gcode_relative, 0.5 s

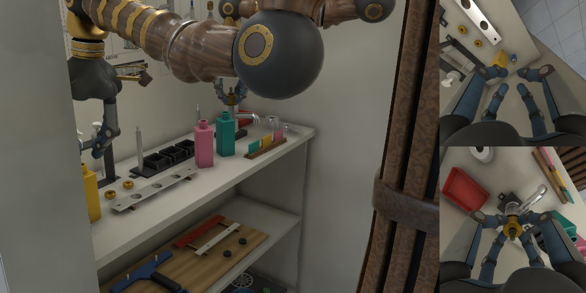R 617 -233 992, 1 0 -100, -4 100 0, 35, tips 0 -27 177, 27 0 178, 0 27 178, -27 0 178. L 468 403 1046, 8 10 -99, -97 -20 -10, 35, tips 0 27 179, 27 0 179, 0 -27 179, -27 0 179. Base. Camera -252 820 1354, 61 -70 -37, -75 -66 -1

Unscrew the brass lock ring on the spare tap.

T1 G91 G1 X-0.1 Y-0.2 Z0.3 A0.0 B0.0 C28.1 S19.9
T2 G91 G1 X0.0 Y-0.3 Z0.1 A0.0 B0.0 C0.0 S34.7
